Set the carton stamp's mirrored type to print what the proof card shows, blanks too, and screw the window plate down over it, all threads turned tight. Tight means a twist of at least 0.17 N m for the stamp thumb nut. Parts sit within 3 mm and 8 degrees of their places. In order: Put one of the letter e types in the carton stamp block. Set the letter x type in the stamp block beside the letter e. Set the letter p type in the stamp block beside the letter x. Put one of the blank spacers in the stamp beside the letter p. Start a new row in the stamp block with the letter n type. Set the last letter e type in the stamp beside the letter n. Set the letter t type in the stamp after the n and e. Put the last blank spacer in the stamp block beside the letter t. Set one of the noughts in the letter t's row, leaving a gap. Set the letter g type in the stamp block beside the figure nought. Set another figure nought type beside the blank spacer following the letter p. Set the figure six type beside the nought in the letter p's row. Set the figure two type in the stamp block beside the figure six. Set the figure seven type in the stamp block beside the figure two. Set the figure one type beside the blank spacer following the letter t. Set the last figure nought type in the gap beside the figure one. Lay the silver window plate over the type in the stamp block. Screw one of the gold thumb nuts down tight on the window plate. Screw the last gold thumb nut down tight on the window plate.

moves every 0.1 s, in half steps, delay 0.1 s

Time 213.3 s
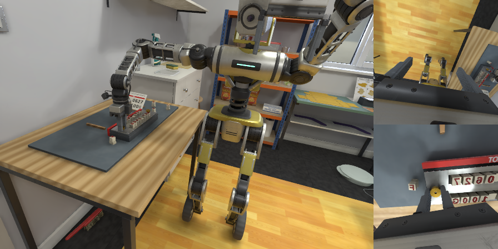C525 R433612448500600499518501598024e443530515 L555513373500600500405500531110e614475410

R497500502500604500500
R499500503500602500500
R500500500500584500500
R500500500500560500500
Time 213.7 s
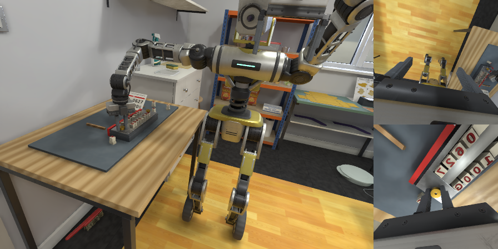C525 R433612448500600500587500549023e442530515 L555513373500600500405500531110e614475410

R500500500500532500500
hold
hold
R500500500500478500507
